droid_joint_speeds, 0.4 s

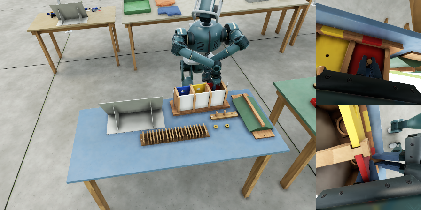R joints 108 15 -117 92 -72 69 158, 456 -33 107, 0 0 -100, -100 -4 0, 9. L joints 107 -8 -127 114 -132 80 -42, 426 -35 79, 76 3 -65, -3 100 0, 12. Torso joints 340. Base. Camera 1692 -545 1203, -72 4 -69, 11 99 -5

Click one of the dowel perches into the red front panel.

[-0.01, 0.02, 0.02, 0.00, 0.06, 0.03, -0.03, 1.00, -0.01, 0.00, -0.01, -0.03, -0.01, 0.00, 0.00, 1.00, 0.000, 0.000, 0.000, 0.000]
